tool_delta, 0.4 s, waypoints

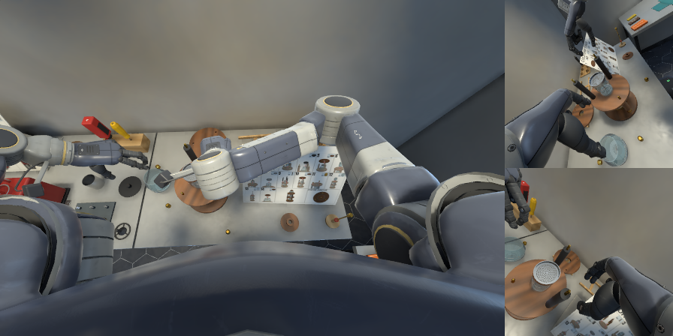R -110 486 234, -3 100 6, -25 -6 97, 44, tips 15 18 125, 23 76 126, 6 76 126, -10 40 66, -21 39 60. L -382 515 221, 5 100 2, -92 6 -38, 87, tips 15 5 125, 24 -97 127, 6 -98 126, -10 -40 66, -21 -39 60. Base. Head -3 66. Camera 827, 0 91 41, 100 0 0

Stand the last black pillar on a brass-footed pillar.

R348558524500498533501t500500500i500499500m500501500r500500499l500500500 L500499500500500500501t501499500i501496498m500500500r500500499l500500500 B500500500
